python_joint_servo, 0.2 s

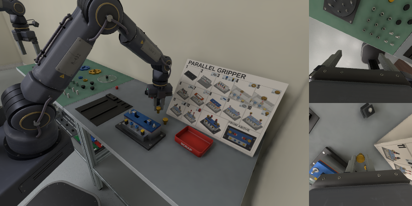R joints 27 31 -7 87 -17 53 -57, 445 -472 62, 0 0 -100, 55 -84 0, 25. L joints -1 12 -3 94 -20 74 3, 434 296 230, 0 0 -100, 0 -100 0, 110. Torso joints 528. Base. Camera -172 -666 494, 80 28 -53, 35 -94 4
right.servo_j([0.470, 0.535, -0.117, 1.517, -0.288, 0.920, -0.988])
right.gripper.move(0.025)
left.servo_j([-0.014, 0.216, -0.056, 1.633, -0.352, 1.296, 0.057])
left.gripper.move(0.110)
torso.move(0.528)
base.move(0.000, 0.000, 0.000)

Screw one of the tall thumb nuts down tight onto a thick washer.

right.servo_j([0.547, 0.439, -0.036, 1.570, -0.332, 0.965, -1.362])
right.gripper.move(0.000)
